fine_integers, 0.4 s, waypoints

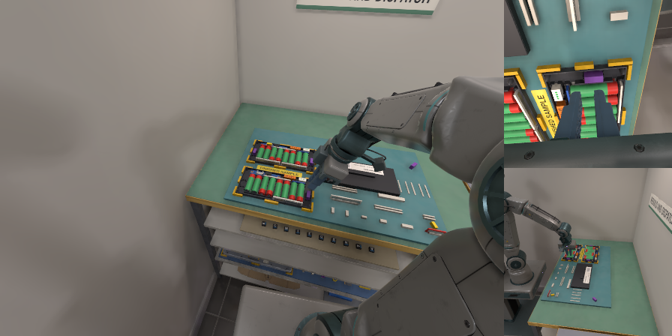R 406 67 70, 2 31 -95, -100 8 1, 13. Base. Camera 3 165 515, 69 13 -72, 18 -98 0
40579,6742,7009,-19600,21279,3222,1337,0,0,0

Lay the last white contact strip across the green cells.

40307,-3465,5617,-18497,19952,4893,1337,-1,1,1
